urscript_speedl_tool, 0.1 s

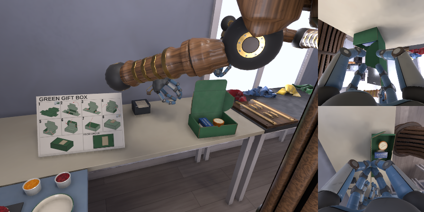R 385 284 1076, 0 100 0, -53 0 -85, 6, tips 0 -13 179, 13 0 179, 0 13 179, -13 0 179. L 126 432 1020, 75 64 -16, -30 54 79, 50, tips 0 35 179, 35 0 179, 0 -34 179, -34 0 179. Base. Camera 632, 2 44 90, 100 -4 0

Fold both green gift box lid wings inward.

speedl(in_tool([0.007, -0.002, 0.033, 0.00, 0.00, 0.00]), a=5) # right
rq_move(250) # right
set_thumb([0.000, 0.000, 0.000]) # right
set_index([0.000, 0.000, 0.000]) # right
set_middle([0.000, 0.000, 0.000]) # right
set_ring([0.000, 0.000, 0.000]) # right
speedl(in_tool([0.000, 0.000, 0.000, 0.00, 0.00, 0.00]), a=5) # left
rq_move(189) # left
set_thumb([0.000, 0.000, 0.000]) # left
set_index([0.000, 0.000, 0.000]) # left
set_middle([0.000, 0.000, 0.000]) # left
set_ring([0.000, 0.000, 0.000]) # left
set_base([0.000, 0.000, 0.00])
